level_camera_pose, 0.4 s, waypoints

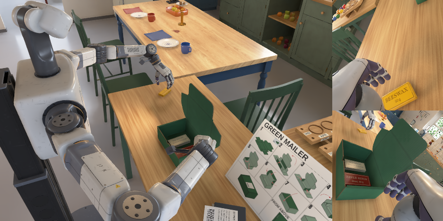R 111 747 708, 5 97 26, 18 -26 95, 45, tips 15 17 124, 21 77 126, 4 77 125, -12 77 121, -28 79 109. L -33 857 1402, -1 100 0, -83 -1 55, 61, tips 15 -8 124, 21 -85 125, 4 -85 125, -13 -86 122, -27 -88 109. Base. Camera 1700, -1 60 80, 100 2 0
R528687427505597526518474595045t500500500i500500500m500500500r500500500l500500500 L492714601499600500417499555061t500500500i500500500m500500500r500500500l500500500 B500500500

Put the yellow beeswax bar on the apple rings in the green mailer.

R528687427505597525517474595045t500501500i501500500 L492725600499600500417499555061t500501500i500499500r500499500l500501500 B500499500
